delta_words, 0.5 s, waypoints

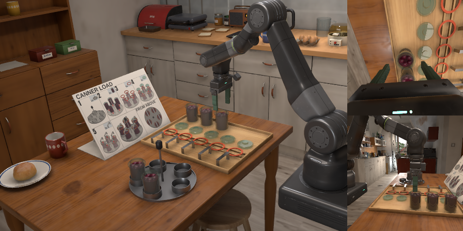R 168 649 1570, 0 100 -1, -65 -1 -76, 86. Base. Camera 1536, -3 40 92, 100 8 0

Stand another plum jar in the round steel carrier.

R left 2 down 44 near 3 tipaway 0 B500500500
